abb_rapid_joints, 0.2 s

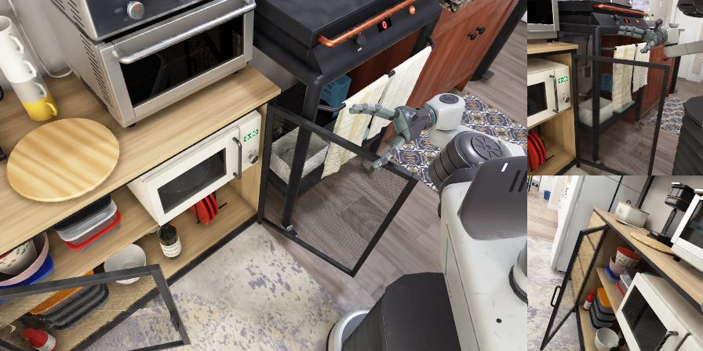R joints -57 -2 59 131 -27 69 138, 258 -461 404, 90 42 -6, 40 -81 43, 126, tips 0 -75 146, 12 74 147, -12 74 147. L joints 20 19 2 117 -71 95 -158, 432 99 392, -19 -98 -7, -98 19 0, 126, tips 0 75 145, 12 -74 147, -12 -74 147. Torso joints 67. Camera 515 187 1093, -1 -59 -81, -100 -6 6
T_ROB_R: MoveAbsJ [-57.1,-2.2,58.6,131.0,-26.9,69.1,138.1], vmax, fine, tool0;
T_ROB_R: g_MoveTo 126.1;
T_ROB_R: Set_thumb [0.0,-74.9,145.6];
T_ROB_R: Set_index [11.5,73.6,146.7];
T_ROB_R: Set_middle [-11.5,73.6,146.7];
T_ROB_L: MoveAbsJ [19.7,19.0,1.8,116.6,-71.4,94.5,-157.7], vmax, fine, tool0;
T_ROB_L: g_MoveTo 126.1;
T_ROB_L: Set_thumb [0.0,75.2,145.4];
T_ROB_L: Set_index [11.5,-74.1,146.5];
T_ROB_L: Set_middle [-11.5,-74.1,146.5];
Set_torso [67.4];

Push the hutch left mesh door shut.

T_ROB_R: MoveAbsJ [-59.9,0.1,56.6,131.3,-26.7,66.1,136.8], vmax, fine, tool0;
T_ROB_L: MoveAbsJ [18.7,20.3,0.2,113.7,-70.8,93.5,-159.4], vmax, fine, tool0;
Set_torso [91.8];
